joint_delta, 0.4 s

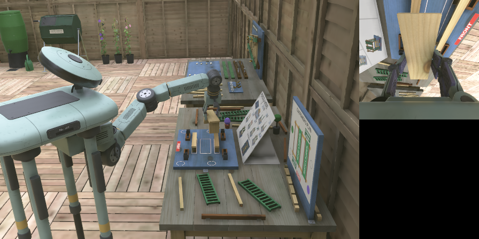R joints -22 112 93 54 88 100 94, 900 -20 191, 16 24 -96, -82 57 0, 57. Torso joints 616. Base. Camera -470 -1286 962, 61 69 -39, 73 -68 -4

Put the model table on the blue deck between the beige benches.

R500501500500500501500490 B463453518
